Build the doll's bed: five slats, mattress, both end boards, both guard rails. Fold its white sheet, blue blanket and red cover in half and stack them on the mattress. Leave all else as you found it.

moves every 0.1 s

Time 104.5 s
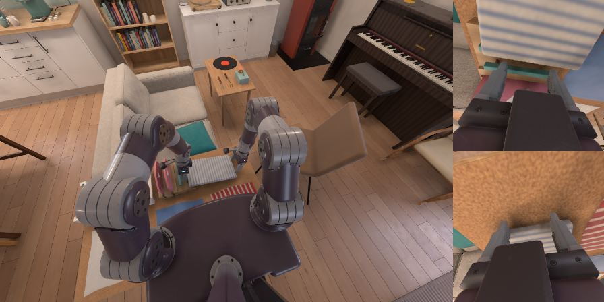C559 R511710355479597493529500404072e525588338 L438695333479598493529500404072e448575308

R499502499 L500503499
R499503498 L499503499
R499503498 L499503498
R499502499 L500503498
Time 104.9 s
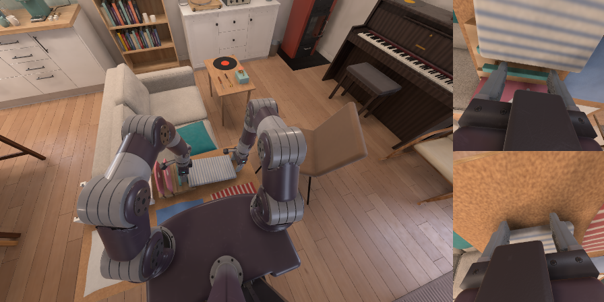C559 R510712354479597493529500404072e525589338 L438696333479598493529500404072e448576308

R499502499 L500502499
R499502499 L499502500
R499502499 L499502500
R499501499 L500502499
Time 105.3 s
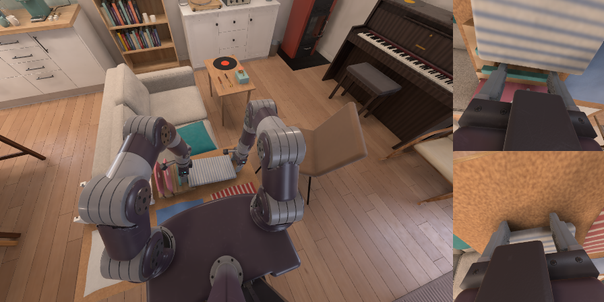C559 R510713355479597493529500404072e525590338 L438698333479598493529500404072e448578309

hold
hold
hold
R499499499 L501499499
R497499498 L503499500
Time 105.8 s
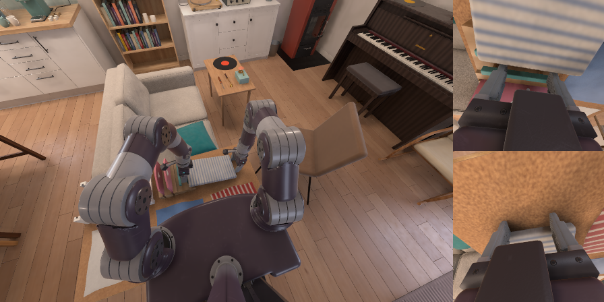C559 R510713354479597493529500404072e524590338 L438698333479598493529500404072e448578309

R495498498 L504500500
R494498497 L504501500
R494498497 L505501501
R494498497
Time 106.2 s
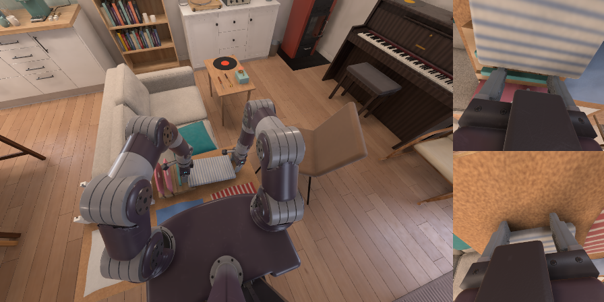C559 R509713354480598494529500404072e523590338 L438698333478597493529500404072e449578309

hold
hold
R495498497
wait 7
L504500501
R495496497500500501500
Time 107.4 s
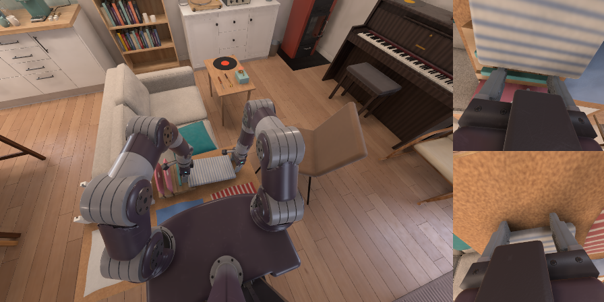C559 R509713354480598494529500404072e523590338 L438698333478597493529500404072e449578309

R495495497 L505500501501500498500
R495494497500500501500 L505500501501500497500
R495492498500500500500 L505498501
R495492498 L505498502501500497500
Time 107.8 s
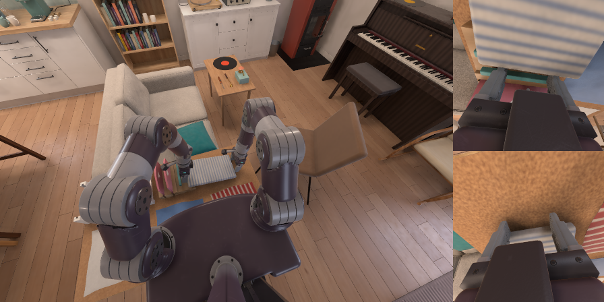C559 R509712354482598494529500404072e522588338 L438698333479598493529500404072e448578309

R496492498500500500500 L504498503501501496500
R496491498500500500500 L505498503501501496500
R496489498501500499500 L505498501501500496500
R496489498501500499500 L505498501502500496500
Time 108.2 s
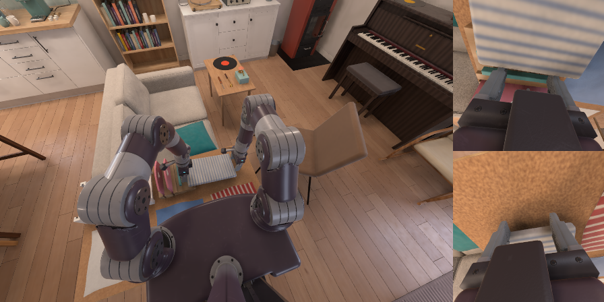C559 R510708354485599495529500404072e521585338 L439697333482598494529500404072e447576308

R496488497501500499500 L505497501501500496500
R496488498500500499500 L505496501501500496500
R496489499500499499500 L505496501501500496500
R496488498501500499500 L506497502501500496500
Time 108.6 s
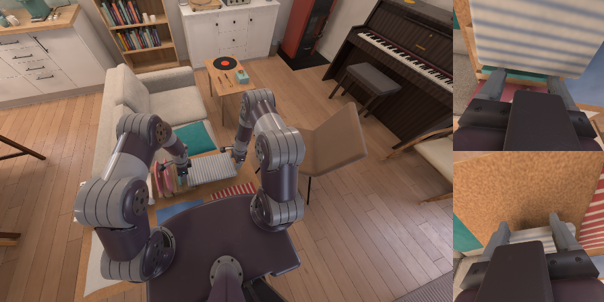C559 R510704355489599496529500404072e520580338 L439696333486599495530500404072e446575308

R496488498501500499500 L506496502501500496500
R496488498501500499500 L505497502501500495500
R496488498501500499500 L505497501501500495500
R496487498501500498500 L505496502501500496500
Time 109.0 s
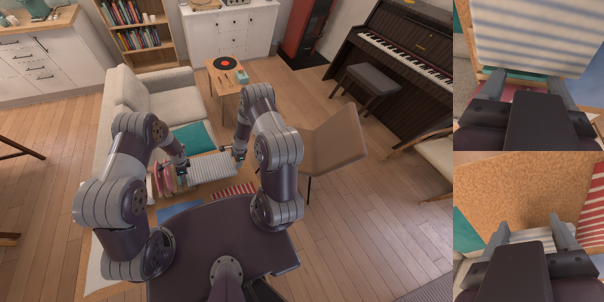C559 R511700355493600498529500404072e519575338 L439695333490599497529500404072e444573308

R496489499 L505496502501500496500
R496489499500499499500 L505496502501500496500
R496489500501499499500 L506497501501499496500
R496490499501499499500 L506497502501500496500
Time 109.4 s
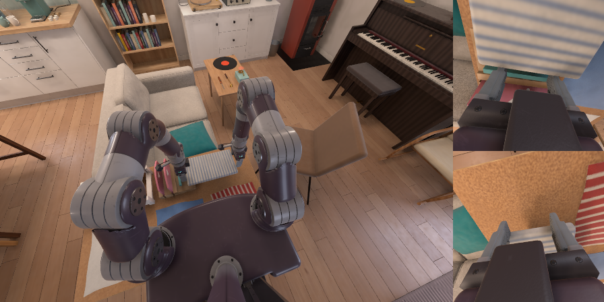C559 R511696355496600499529500404072e517571338 L439694333494600498530500404072e443572307

R496490498501500499500 L505497501501500496500
R496490498501500499500 L505497502501500496500
R495491499501499499500 L505497502
R495494499 L505498501501500497500
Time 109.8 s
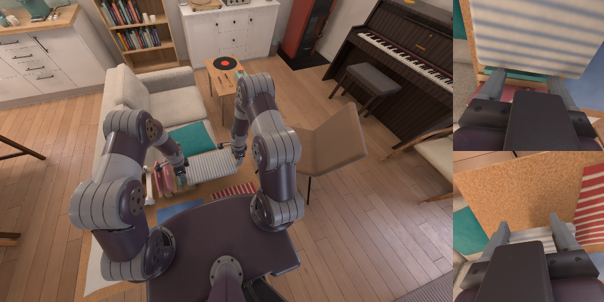C559 R511692355500600500529500404072e516568336 L439693333497600499529500404072e442571307

R495495499500499500500 L505497502
R496495499
L505498501501500498500
R496498497500500501500
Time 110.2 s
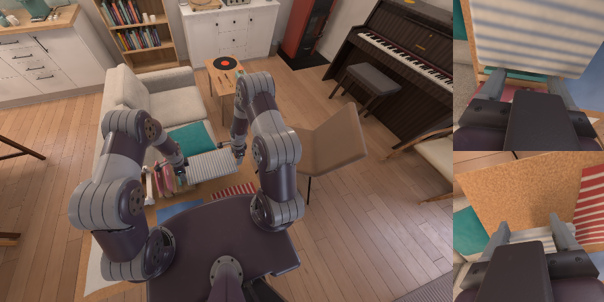C559 R511691355501600500530500405072e516567336 L440692333499600499530500405072e441570307

hold
hold
hold
R495497498 L504496502
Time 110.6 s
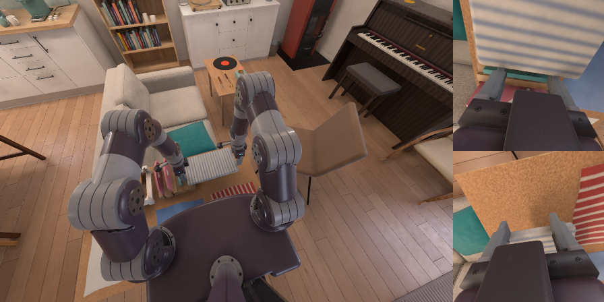C559 R511691355501600500530500404072e516567336 L440692333499600499530500405072e441570307

R495491498e498493500 L504490502e502492501
R496483498e498484500 L504482501e502484501
R496476498e499478499 L505476501e502478500
R496474497e499476497 L505473501e502476498
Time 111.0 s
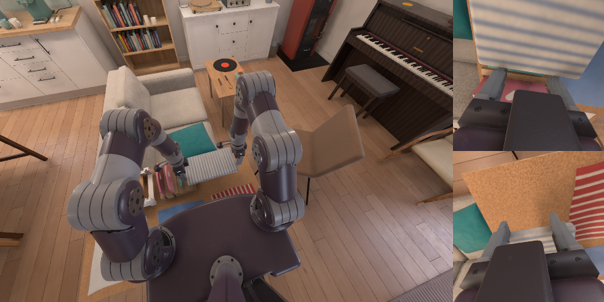C559 R511690355501600500530500405072e516567335 L440691333499600499530500405072e441571306

R496475498e499477498 L504474502e502477499
R495477498e498479500 L504477502e501479500
R495479498e498480500 L504478502e501480501
R496479498e498480500 L504478502e502480501
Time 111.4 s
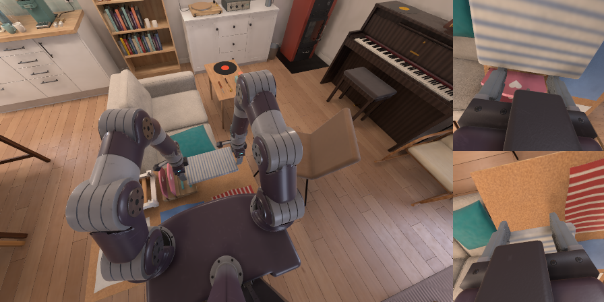C559 R511689355501600500530500405072e516566335 L439691333499600499530500405072e441570306

R496482497e498482502 L505481501e502482502
R496488497e497488503 L505487501e502488504
hold
hold
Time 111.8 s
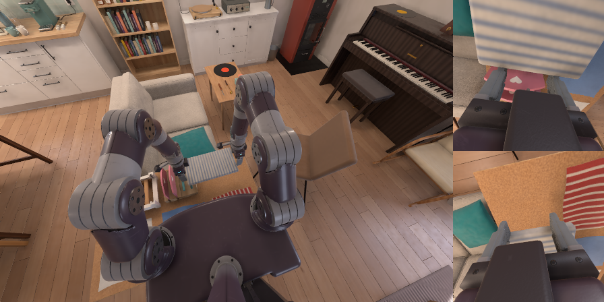C559 R511691355501600500530500404072e516567336 L440693333499600499530500405072e441570307

hold
hold
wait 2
B500501500
B500503500
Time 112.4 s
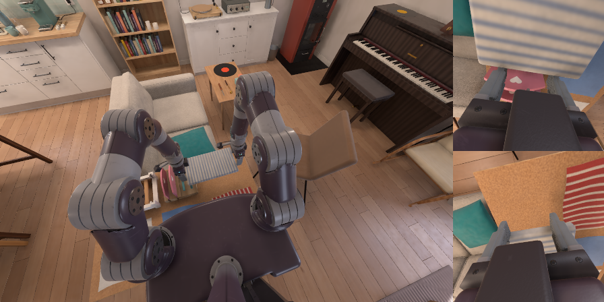C559 R511691355501600500530500404072e516566335 L440692333499600499530500405072e441570307

R495499498 B500505500
B500506500
B500507500
B500509500
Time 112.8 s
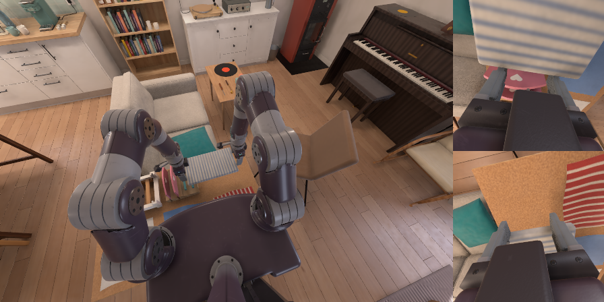C559 R511691355501600500530500404072e516567335 L440692333499600499530500405072e441570307

B500510500
B500510499
B500510499
B500510500
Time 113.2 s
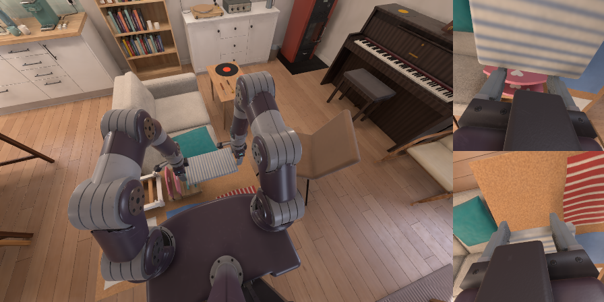C559 R511691355501600500530500404072e515567335 L440692333499600499530500405072e441570307

B500510500
B500510500
B501509500
B501508500
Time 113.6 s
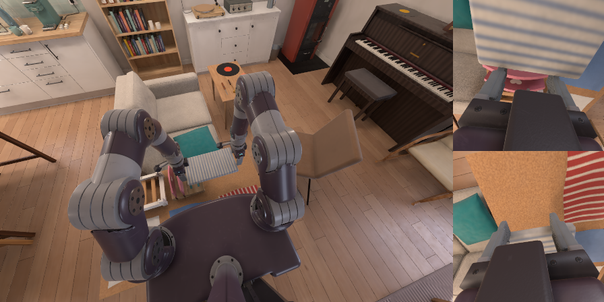C559 R511691355501600500530500404072e516567336 L440692333499600499530500405072e441570307

B500507500
B500505500
B500503500
B500502500
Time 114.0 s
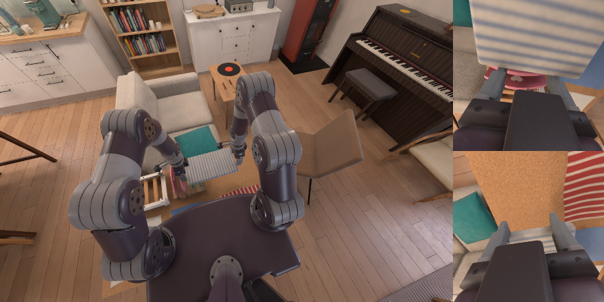C559 R511691355501600500530500404072e516566336 L440692333499600499530500405072e441570307

hold
B500502500
B500503500
B500505500
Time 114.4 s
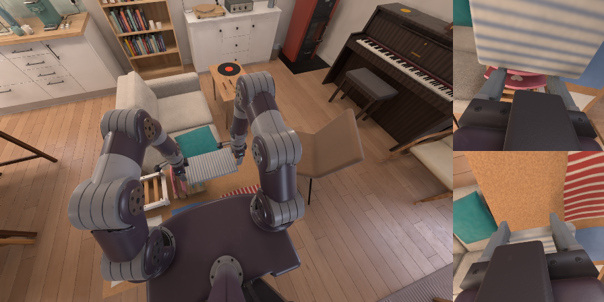C559 R511691355501600500530500404072e515567335 L439692333499600499530500405072e441570307

B500506500
B500508499
B500509499
B500509500
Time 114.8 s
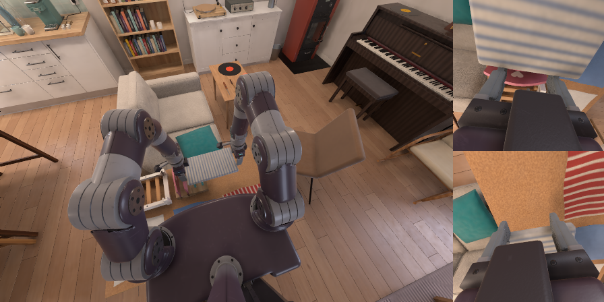C559 R511691355501600500530500404072e516567335 L440692333499600499530500405072e441570307

B500510500
B500510500
B500510500
B500510500
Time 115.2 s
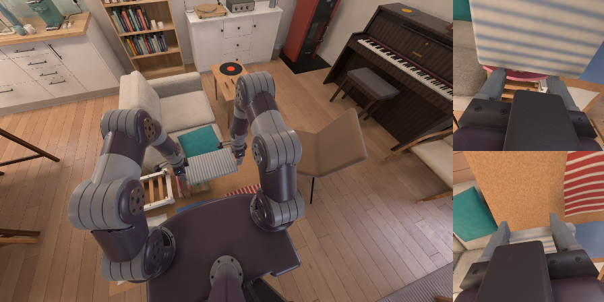C559 R511691355501600500530500404072e516567335 L440692333499600499530500405072e441570307

B500510500
B500509500
B500508500
B500506499
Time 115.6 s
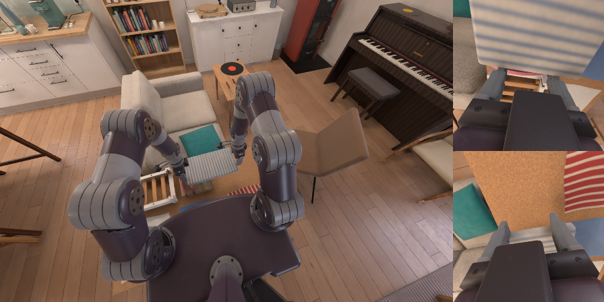C559 R511691355501600500530500404072e516567335 L440692333499600499530500405072e441570307

B500505499
B500504500
hold
hold
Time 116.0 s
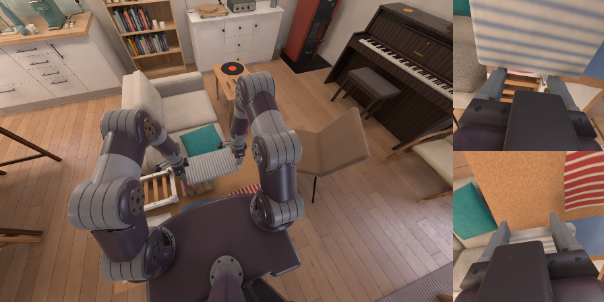C559 R511691355501600500530500404072e516567335 L440692333499600499530500405072e441570307

B500501500
B500503500
B501505500
B501507500
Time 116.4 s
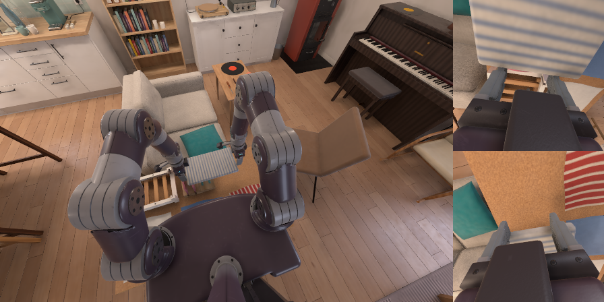C559 R511691355501600500530500404072e515566335 L439692333499600499530500405072e440570307

L503499502 B500508500
B500509500
B500509500
B500510499
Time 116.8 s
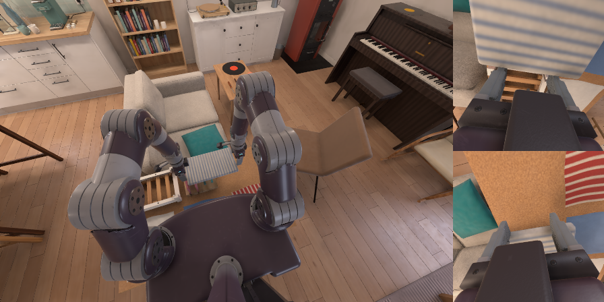C559 R511691355501600500530500404072e516566335 L440692333499600499530500405072e441570307

B500510499
B500510500
B500510500
B500510500
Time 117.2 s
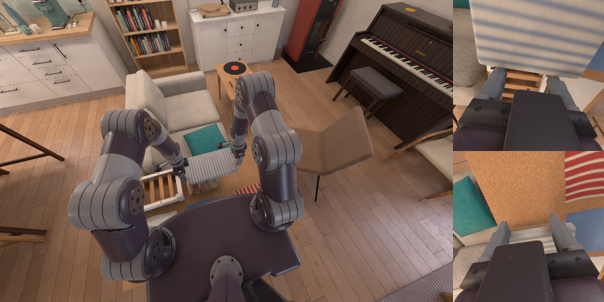C559 R511691355501600500530500404072e516567335 L440692333499600499530500405072e441570307

B500509500
B500508500
B500506500
B500505500
